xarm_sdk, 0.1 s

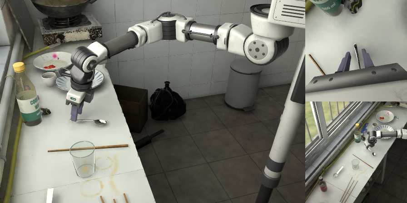R 774 296 32, 24 7 -97, 31 -95 1, 34. Camera 140 916 638, 40 -74 -54, -88 -48 1
arm.set_servo_cartesian([773.9, 296.5, 31.7, 179.6, -14.7, 17.9])
arm.set_gripper_position(264)

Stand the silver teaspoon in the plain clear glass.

arm.set_servo_cartesian([777.9, 296.5, 27.6, 179.6, -14.7, 17.5])
